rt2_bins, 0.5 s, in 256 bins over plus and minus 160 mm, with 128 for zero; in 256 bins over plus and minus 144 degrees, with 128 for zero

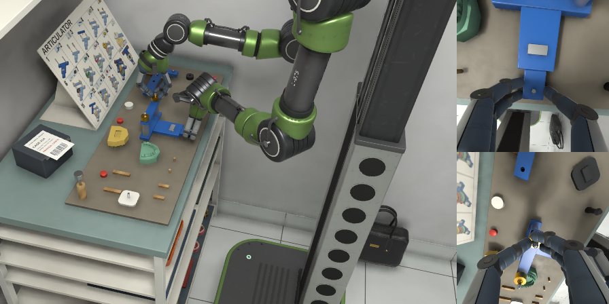R 531 -147 969, 0 0 -100, -92 -40 0, 4, tips 0 -10 143, 12 5 142, -12 17 146. L 393 -95 890, 20 1 -98, 1 -100 -1, 28, tips 0 24 145, 12 -21 146, -12 -21 147. Base. Camera 102 1089 1947, 10 -72 -68, -97 -21 8

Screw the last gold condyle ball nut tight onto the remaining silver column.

0 128 127 133 128 128 128 253 128 130 127 128 127 128 128 126 128 128 128 128 128 128 128 228 128 128 128 128 128 128 128 128 128 128 128 128
